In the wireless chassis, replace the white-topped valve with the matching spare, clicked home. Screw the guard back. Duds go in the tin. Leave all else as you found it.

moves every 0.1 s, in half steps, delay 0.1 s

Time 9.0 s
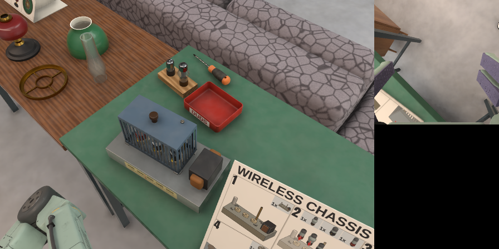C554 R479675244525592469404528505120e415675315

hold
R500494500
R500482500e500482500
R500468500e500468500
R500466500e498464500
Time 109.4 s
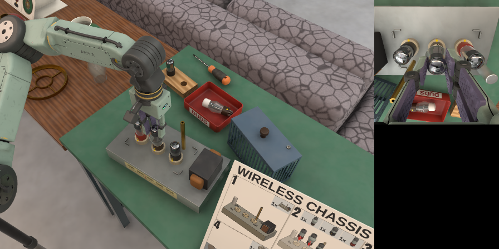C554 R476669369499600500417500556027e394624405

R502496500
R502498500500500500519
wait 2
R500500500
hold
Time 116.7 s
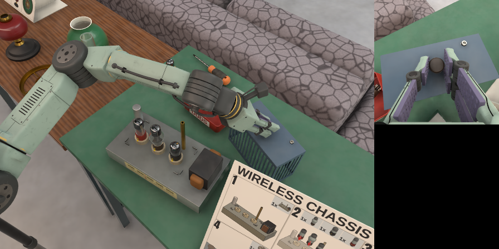C554 R547659366569571517524499403023e427636397

R470422509500492500500e483456493
R455408515500490500500e474452496
R442404517502486500500e478470500
R434406518502484500500e485492506
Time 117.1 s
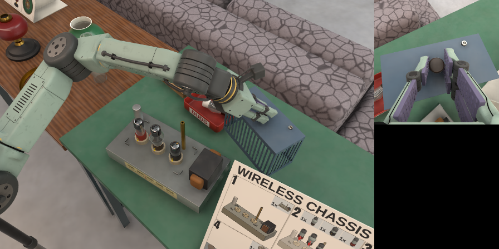C554 R540643368568571521529500404023e423629397

R430410517500484500500e487492504
R423418514500486500500e471476505
R412424508500486498500e457464505
R400438502500486498500e444464509
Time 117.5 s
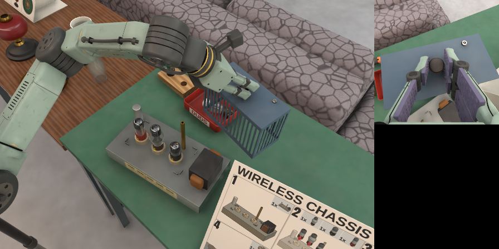C554 R525625371565571528539500408023e417624398

R397452497500486500500
R390462492500486502500
R389470488500488502500
R386482493500484500500e426476508
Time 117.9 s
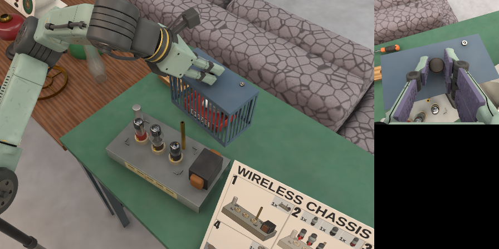C554 R503615370562570534548500412023e406620400

R387496498500480500500e420476507
R396514503500476502500e430484507
R414528506500474502500
R444540509500480502500
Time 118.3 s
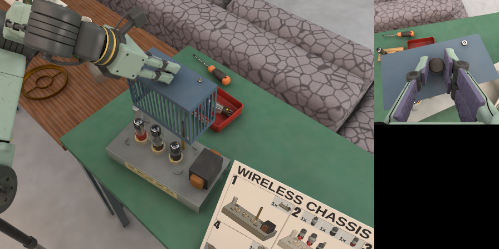C554 R481615369557570542560499420023e391617402

R469548505500488502500
R485554504
R496556501
R500560500
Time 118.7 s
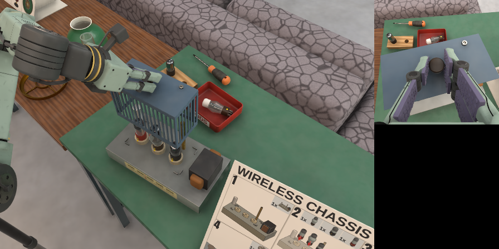C554 R475626370553570547566500425023e389621404

R500562500e492524511
R498566500e490526513
R498566500e492528513
R498564498e496528512
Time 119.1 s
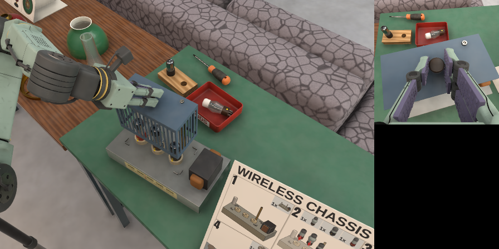C554 R475639371553570547566500425023e387627407

R500560498e496526510
R500550500
R500536500
R498516500
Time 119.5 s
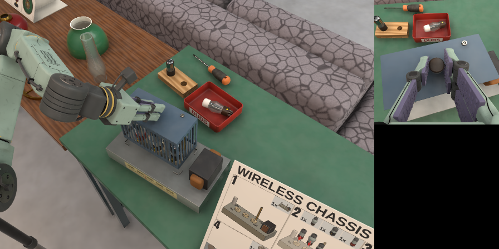C554 R475651370553571547566500425023e386632409

hold
hold
hold
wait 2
R500504498500500498500
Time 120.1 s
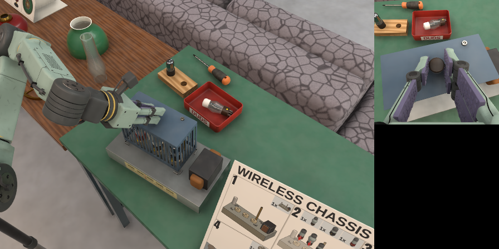C554 R475652370553571547566500425023e386632409

R500508498501500496500
R498510500
R498508500
R500508500
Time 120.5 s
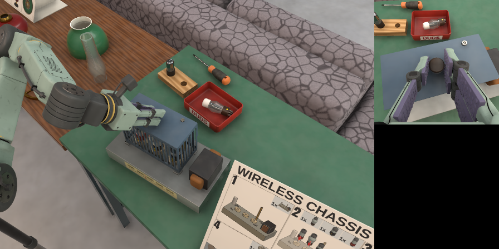C554 R475655370554570547566499425023e386634410

R500508500
R500512498
R502514498
hold
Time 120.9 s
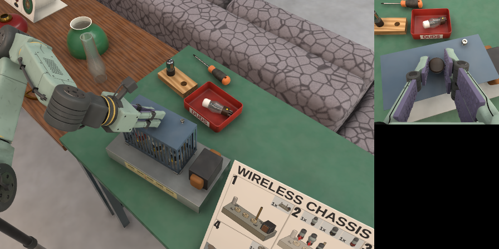C554 R475656370554570547566499425023e386634410

hold
R502506500500500502523
hold
hold
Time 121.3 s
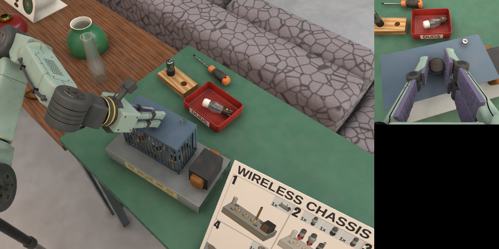C554 R475656370554570547566499425026e386634410

hold
R500504498
hold
R500500498
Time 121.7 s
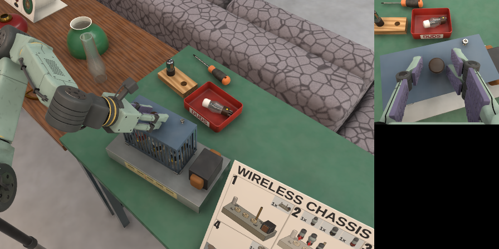C554 R475657370554570547566499425044e386634410

R497484495
R491464492496498499500e495478493
R491446490489488494500e485450483
R493442491478474488492e485444479
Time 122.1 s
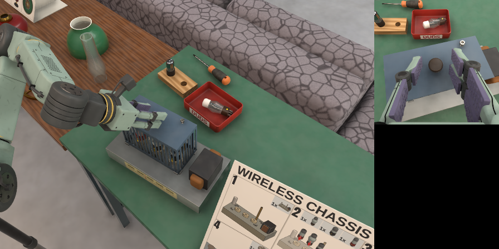C554 R474650369554571546568496427046e385629408

R503460492461454481500e503460484
R515484496445438477488e517484493
R520496501437424473500e525492494
R522500502436414473496e527492494
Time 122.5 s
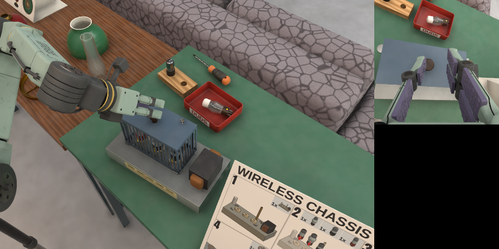C554 R476645368547578541588464468033e387624406

R520502501437412475500e526490492
R522502502439408476497e523490494
R522502502443406478500e522488491
R522500502446404483500e522484487
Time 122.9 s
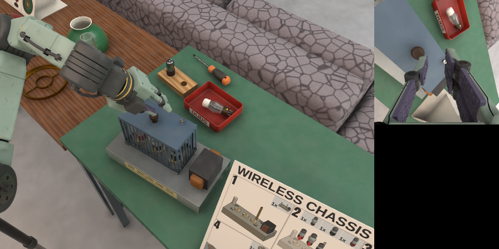C554 R480645369537587532576452543027e392621404

R520502501450402486500e520482487
R520502501454402486500e520482487
R520500501457400489500e519478485
R522500502459396491500e525484486
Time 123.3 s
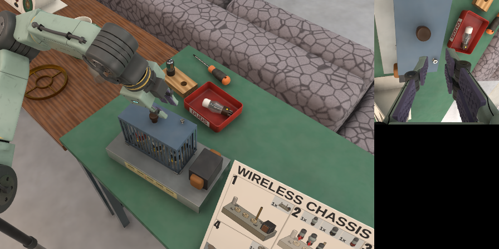C554 R485646369525594523520472594027e397617401

R522500502462398496500e538504492
R522502502464394498500
R522502502467394501500
R520500501473392504500e533492485
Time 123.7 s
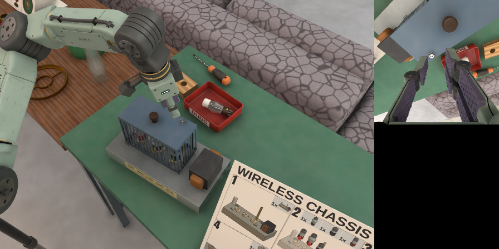C554 R489646369513598512448497585027e404616399

R520500501477394506500e536500488
R520504501478394509500
R518512501485412508500
R512520500489434506500
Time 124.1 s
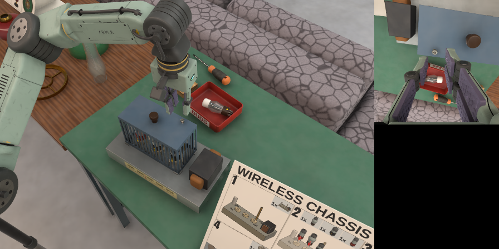C554 R493647369502600503405501530027e411616396

R506528501493462503500
R504530503498484502500
R502520500500496500500
R500508498
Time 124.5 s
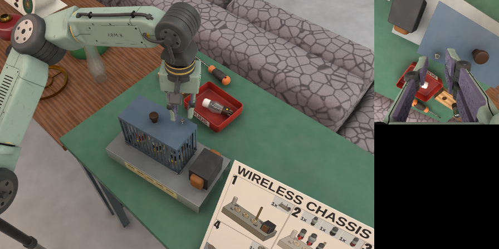C554 R494652370500600500401500512027e412618396

hold
hold
R500516502500500500496e496500501
R500530502
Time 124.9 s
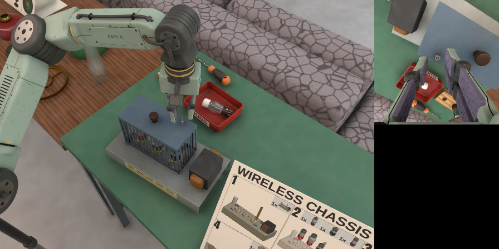C554 R494653369500600500401500512027e412618397

R499532504
R500524502
R500512500
R500504500500500500477
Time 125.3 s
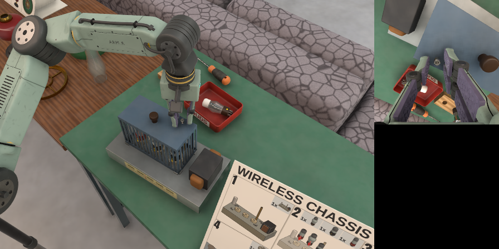C554 R494658370500600500401500512023e411620398

hold
hold
hold
hold
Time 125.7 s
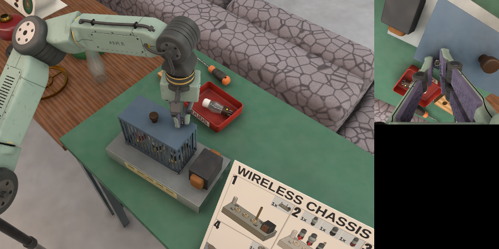C554 R494658370500600500401500512008e411620398

hold
hold
hold
R500500500500506500500
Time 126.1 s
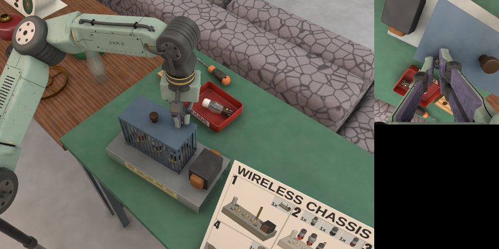C554 R494659370500600500401500512007e411620398

R500500500500536500500
R500500500500572500500e511520508
R500500500502602500500
R500500500502618500500e517532509
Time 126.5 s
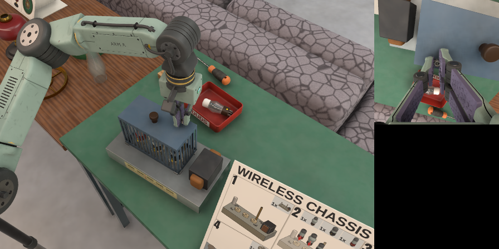C554 R494659370500600500416500555007e413624400

R500500500500622500500
R498500500500626500500e517532507
R498500500500628500500e504508503
R498500500500626500500e502502500
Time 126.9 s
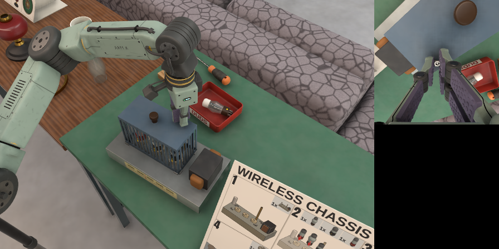C554 R494659370500600500490500600007e415629401

R498500502500624500500e498492498
R500500502500628500500e500502500
R500500502500624500500e498496500
R500498502500622500500e502502500
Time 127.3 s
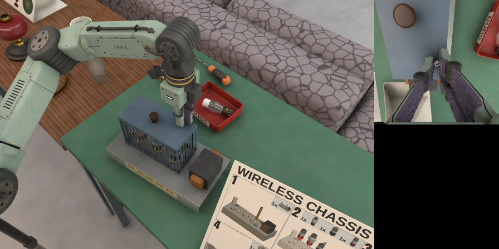C554 R494659370500600500571500571007e415629401

R500498502502626500500e496494499
R500498502502626500500e500500500
R500498502500626500500e498500500
R500498502500624500500e498500500
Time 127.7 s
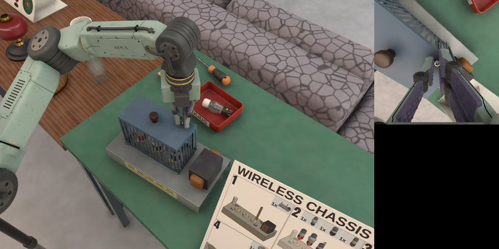C554 R494659370500600500599500489007e415629401

R500498502500626500500e498496500
R500498502500626500500e498496500
R502498502500626500500e502504500
R502498500500622500500e498498500
